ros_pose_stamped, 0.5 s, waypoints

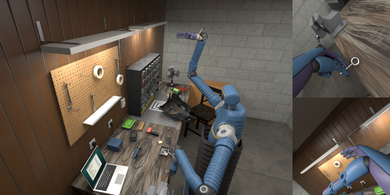R 491 -194 1114, 35 94 -5, 93 -34 11, 116, tips 15 -27 139, 23 111 142, 6 111 142, -11 112 137. L 403 398 9, 3 -16 -99, -1 -99 16, 5, tips 15 -31 144, 24 -51 142, 7 -50 142, -9 -34 60. Camera 300 1476 1331, 28 -84 -46, -95 -32 1
right_pose: {position: {x: 0.4909, y: -0.1941, z: 1.1143}, orientation: {x: -0.571, y: -0.448, z: -0.586, w: 0.360}}
right_gripper: {position: 0.1162}
right_thumb: {thumb_x: 0.0151, thumb_y: -0.0270, thumb_z: 0.1387}
right_index: {index_x: 0.0230, index_y: 0.1107, index_z: 0.1422}
right_middle: {middle_x: 0.0060, middle_y: 0.1110, middle_z: 0.1421}
right_ring: {ring_x: -0.0105, ring_y: 0.1115, ring_z: 0.1375}
left_pose: {position: {x: 0.4034, y: 0.3983, z: 0.0094}, orientation: {x: 0.997, y: -0.003, z: 0.013, w: 0.080}}
left_gripper: {position: 0.0046}
left_thumb: {thumb_x: 0.0150, thumb_y: -0.0309, thumb_z: 0.1441}
left_index: {index_x: 0.0237, index_y: -0.0509, index_z: 0.1422}
left_middle: {middle_x: 0.0068, middle_y: -0.0500, middle_z: 0.1423}
left_ring: {ring_x: -0.0086, ring_y: -0.0336, ring_z: 0.0602}

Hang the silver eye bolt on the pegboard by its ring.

right_pose: {position: {x: 0.4908, y: -0.1941, z: 1.1143}, orientation: {x: -0.570, y: -0.448, z: -0.587, w: 0.360}}
left_pose: {position: {x: 0.4500, y: 0.3979, z: 0.0661}, orientation: {x: 0.997, y: -0.015, z: 0.031, w: 0.075}}
left_gripper: {position: 0.0000}
left_thumb: {thumb_x: 0.0159, thumb_y: -0.0433, thumb_z: 0.1432}
left_index: {index_x: 0.0220, index_y: -0.0436, index_z: 0.1391}
left_middle: {middle_x: 0.0062, middle_y: -0.0430, middle_z: 0.1389}
left_ring: {ring_x: -0.0096, ring_y: -0.0360, ring_z: 0.0581}
